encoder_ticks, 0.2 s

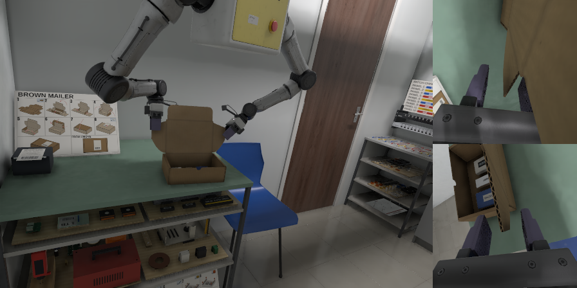R joints -15 55 -56 114 50 -16 -22, 151 -174 982, 17 70 -69, 85 -47 -26, 46. L joints 22 28 -65 104 41 -100 -51, 303 122 1008, -24 11 -97, -88 41 26, 46. Torso joints 668. Base. Camera -653 741 1332, 65 -70 -31, -70 -71 13
1872,2676,1411,3344,2613,1861,1803,46,2300,2366,1306,3229,2515,912,1465,46,668,0,0,2048

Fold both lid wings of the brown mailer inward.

1871,2675,1413,3345,2611,1858,1804,6,2300,2367,1306,3229,2515,912,1465,6,668,0,0,2048
